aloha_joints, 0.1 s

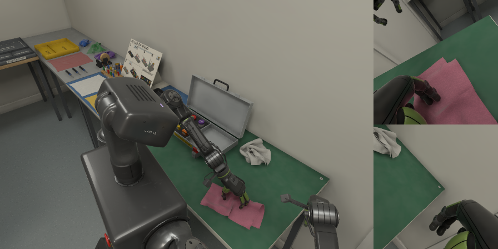R joints 54 51 -57 102 -125 58 -159, 548 -204 134, 8 3 -100, 90 43 8, 41, tips 15 19 124, 24 74 125, 6 75 125, -10 40 66, -21 39 59. L joints 86 32 -123 105 46 -23 41, 426 42 16, 1 0 -100, -49 87 -1, 62, tips 15 -8 125, 24 -84 126, 6 -87 126, -10 -41 64, -21 -40 58. Torso joints 450. Base. Camera -51 -407 937, 39 68 -62, 86 -52 -2
[1.493, 0.564, -2.155, 1.834, 0.800, -0.408, 0.720, 0.65, 0.015, -0.008, 0.125, 0.024, -0.084, 0.126, 0.006, -0.087, 0.126, -0.010, -0.041, 0.064, -0.021, -0.040, 0.058, 0.936, 0.886, -0.995, 1.779, -2.185, 1.010, -2.775, 0.42, 0.015, 0.019, 0.124, 0.024, 0.074, 0.125, 0.006, 0.075, 0.125, -0.010, 0.040, 0.066, -0.021, 0.039, 0.059, 0.450, 0.000, 0.000, 0.000]

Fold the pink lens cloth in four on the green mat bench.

[1.492, 0.553, -2.157, 1.823, 0.808, -0.406, 0.718, 1.00, 0.015, 0.013, 0.123, 0.024, -0.102, 0.125, 0.006, -0.106, 0.126, -0.010, -0.041, 0.066, -0.021, -0.040, 0.058, 0.936, 0.885, -0.995, 1.778, -2.185, 1.010, -2.776, 0.42, 0.015, 0.018, 0.125, 0.024, 0.075, 0.126, 0.006, 0.075, 0.125, -0.010, 0.040, 0.066, -0.021, 0.039, 0.059, 0.450, 0.000, 0.000, 0.000]
